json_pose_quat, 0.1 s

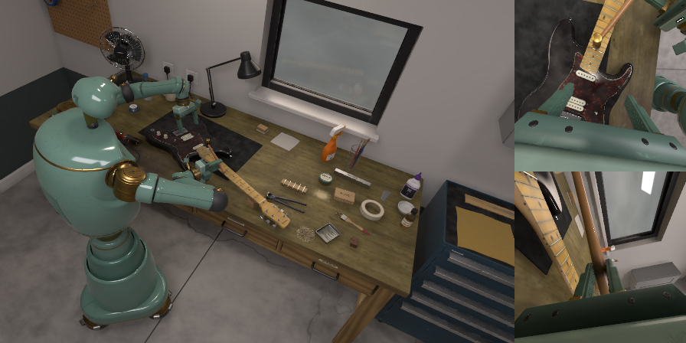R 517 -171 132, 100 -6 0, 0 1 100, 21. L 518 74 202, 5 -25 -97, -98 -18 0, 90. Base. Camera -246 -1054 1225, 55 46 -69, 72 -68 12
{"right": {"position": [0.517, -0.171, 0.132], "rotation": [0.518, 0.513, 0.486, 0.482], "gripper": 0.021}, "left": {"position": [0.518, 0.074, 0.202], "rotation": [0.083, 0.762, -0.634, 0.101], "gripper": 0.090}, "base": [0.000, 0.000, 0.000]}

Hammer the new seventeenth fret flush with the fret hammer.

{"right": {"position": [0.518, -0.170, 0.142], "rotation": [0.510, 0.520, 0.473, 0.495], "gripper": 0.000}, "left": {"rotation": [0.082, 0.762, -0.634, 0.101]}}
